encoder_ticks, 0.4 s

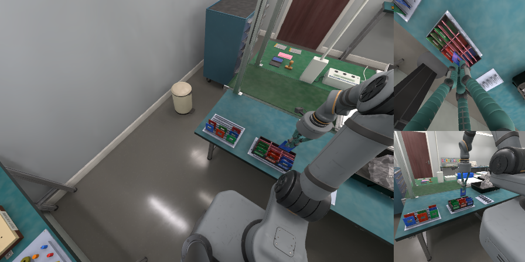R joints -2 2 23 119 -11 44 78, 533 8 936, 0 1 -100, 100 0 0, 5. Torso joints 764. Base. Camera -2 207 1584, 45 30 -84, 56 -83 0
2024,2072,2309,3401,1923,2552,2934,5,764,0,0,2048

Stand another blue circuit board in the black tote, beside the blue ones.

2068,2094,2364,3421,1943,2464,2896,0,764,0,0,2048
